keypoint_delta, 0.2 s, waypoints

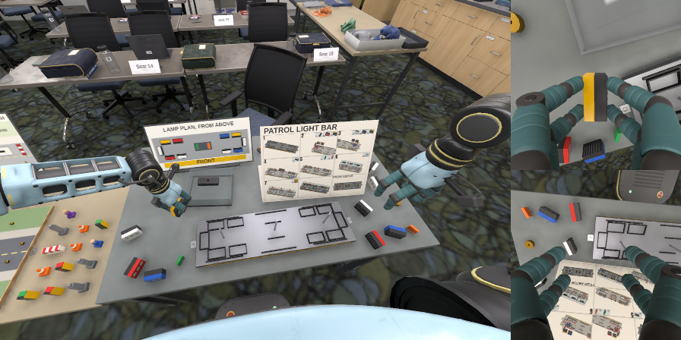R 347 400 229, -1 100 0, -97 -1 -24, 63, tips 19 -40 131, 19 39 131, -19 39 131, -19 -39 131. L -262 578 293, 3 100 5, 97 -2 -23, 20, tips 19 17 130, 19 -19 131, -19 -19 130, -19 18 130. Base. Camera 1534, 0 79 61, 100 0 0

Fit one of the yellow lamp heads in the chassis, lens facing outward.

R523580490506498504499500496t500498500i500503500m500503500r500497500 L551505481505497487549500505t500489495i500519492m500518492r500483493 B500500500
